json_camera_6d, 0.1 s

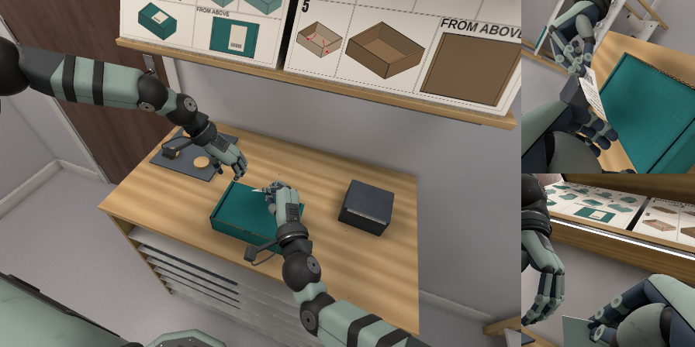R 17 42 603, -40 -24 88, 26 -96 -14, 0, tips 12 34 103, 20 40 105, 5 42 105, -9 35 47. L -85 0 675, 1 57 82, -93 -29 21, 33, tips 12 -17 104, 17 -62 105, 4 -63 105, -10 -63 102. Base. Camera 645, 2 -66 -75
{"right": {"position": [0.017, 0.042, 0.603], "rotation": [-0.877, -0.173, -0.449, 0.261, -0.955, -0.141], "gripper": 0.000, "thumb": [0.012, 0.034, 0.103], "index": [0.020, 0.040, 0.105], "middle": [0.005, 0.042, 0.105], "ring": [-0.009, 0.035, 0.047]}, "left": {"position": [-0.085, 0.000, 0.675], "rotation": [-0.356, 0.767, -0.533, -0.934, -0.285, 0.214], "gripper": 0.033, "thumb": [0.012, -0.017, 0.104], "index": [0.017, -0.062, 0.105], "middle": [0.004, -0.063, 0.105], "ring": [-0.010, -0.063, 0.102]}, "base": [0.000, 0.000, 0.000]}

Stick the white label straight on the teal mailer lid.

{"right": {"position": [0.013, 0.045, 0.609], "rotation": [-0.877, -0.173, -0.448, 0.261, -0.955, -0.142], "gripper": 0.000, "thumb": [0.019, 0.069, 0.081], "index": [0.012, 0.020, 0.093], "middle": [0.003, 0.024, 0.092], "ring": [-0.009, 0.035, 0.047]}, "left": {"position": [-0.084, 0.000, 0.675], "rotation": [-0.357, 0.767, -0.533, -0.934, -0.285, 0.214], "gripper": 0.033, "thumb": [0.012, -0.016, 0.104], "index": [0.017, -0.062, 0.105], "middle": [0.004, -0.063, 0.105], "ring": [-0.010, -0.063, 0.102]}, "base": [0.000, 0.000, 0.000]}
